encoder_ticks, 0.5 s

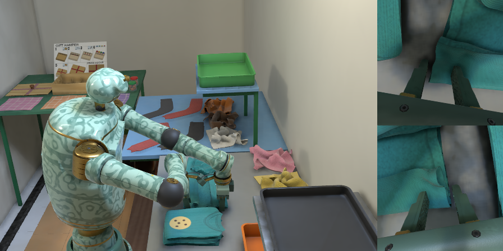R joints 91 30 -100 122 89 -91 123, 421 -60 17, 19 12 -97, 0 -99 -12, 36. L joints 80 -20 -64 37 90 -122 -88, 556 -72 16, -3 12 -99, 2 99 12, 36. Torso joints 246. Base. Camera 464 -1587 1027, -1 92 -40, 100 0 -5
3088,2385,911,3431,3065,1016,3452,36,2960,1825,1320,2469,3075,658,1046,36,246,0,0,2048

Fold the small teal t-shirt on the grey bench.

3082,2386,913,3427,3062,1024,3444,30,2961,1821,1319,2459,3072,660,1041,30,245,0,0,2048
